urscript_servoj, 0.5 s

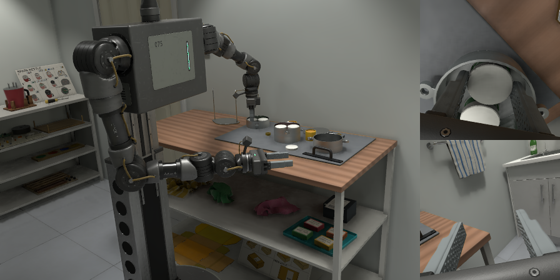R joints -1 -5 -46 92 9 -4 -5, 476 137 932, 80 61 0, 61 -80 0, 64. L joints 99 123 -134 66 -55 9 65, -41 779 848, 0 0 -100, -45 89 0, 53. Torso joints 827. Base. Camera 1043 -1014 1438, -58 75 -32, 80 59 -7
servoj([-0.0125, -0.0874, -0.8034, 1.6016, 0.1537, -0.0704, -0.0795]) # right
rq_move(107) # right
servoj([1.7333, 2.1389, -2.3395, 1.1554, -0.9522, 0.1610, 1.1377]) # left
rq_move(133) # left
set_torso([0.827])
set_base([0.000, 0.000, 0.0000])

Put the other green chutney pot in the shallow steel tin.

servoj([1.7402, 2.1374, -2.3484, 1.1485, -0.9493, 0.1633, 1.1349]) # left
rq_move(98) # left
set_base([0.000, 0.000, 0.0001])
